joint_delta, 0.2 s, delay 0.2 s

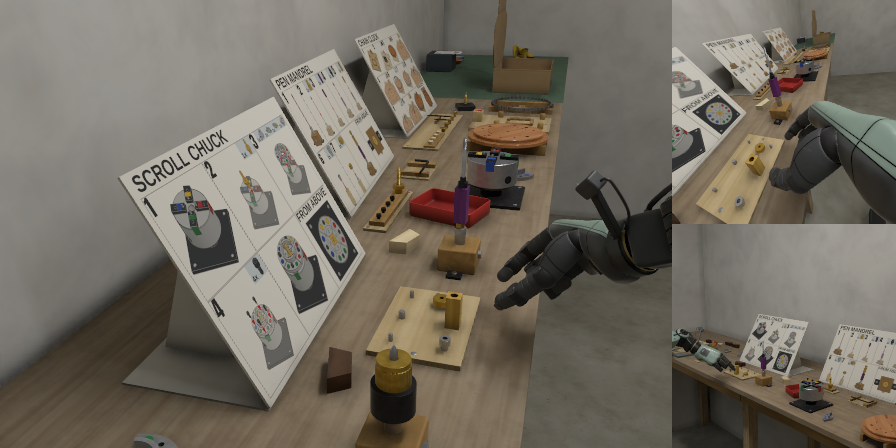R joints -4 -7 95 -52 -69 139, 544 -137 69, 70 -17 -69, -28 -96 -5, 33, tips 19 28 148, 19 109 150, 8 52 90, -14 49 80. Torso joints 785. Base. Camera 768 598 468, -1 -92 -38, -100 2 -2

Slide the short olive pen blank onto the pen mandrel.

R474541407414504618492t500500501i500483500m500500500r500500500 B500500500
